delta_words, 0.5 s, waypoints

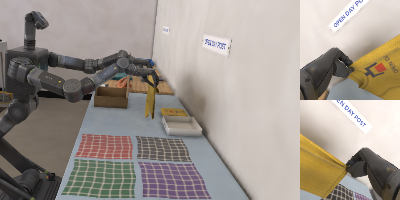R 62 356 1561, 57 82 6, 81 -58 8, 0, tips 15 37 124, 21 51 126, 3 50 125, -12 47 122, -28 49 109. L 31 357 1893, 57 82 5, -82 57 -8, 0, tips 15 -37 124, 22 -50 125, 5 -50 126, -12 -47 122, -27 -49 109. Base. Camera 674, 3 28 96, 100 -10 0

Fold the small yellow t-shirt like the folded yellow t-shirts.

R right 0t506540477i498475488m502488493r500500500l500501500 L right 0t506460478i497524488m500513493r500500500l500500500 B500500500
